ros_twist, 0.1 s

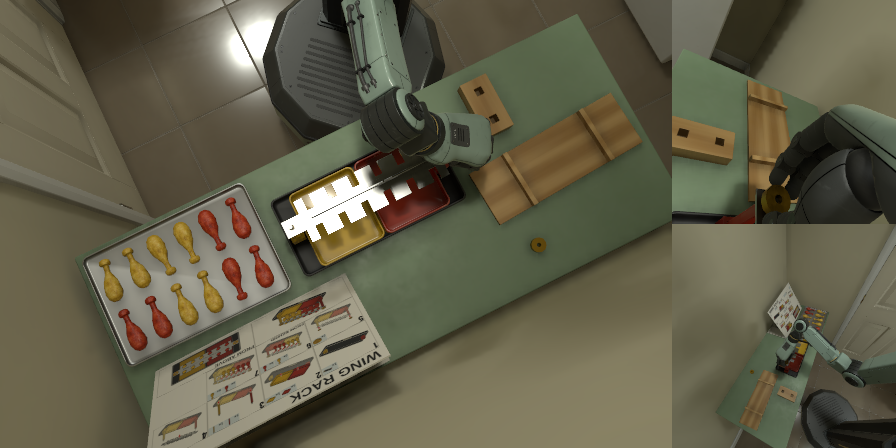R 422 300 1017, 0 0 -100, -32 95 0, 24, tips 19 35 149, 31 79 150, 8 77 151, -13 49 80. Base. Camera 720 199 2028, -11 -5 -99, -31 95 -1

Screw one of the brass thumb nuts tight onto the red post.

twist: {linear: {x: -0.004, y: 0.005, z: -0.003}, angular: {x: -0.01, y: 0.01, z: -1.20}}
gripper: {position: 0.008}
thumb: {thumb_x: 0.003, thumb_y: 0.041, thumb_z: -0.009}
index: {index_x: -0.004, index_y: -0.022, index_z: -0.004}
middle: {middle_x: 0.000, middle_y: -0.010, middle_z: -0.013}
ring: {ring_x: 0.000, ring_y: -0.003, ring_z: -0.027}
cmd_vel: {linear: {x: 0.000, y: 0.000}, angular: {z: 0.00}}
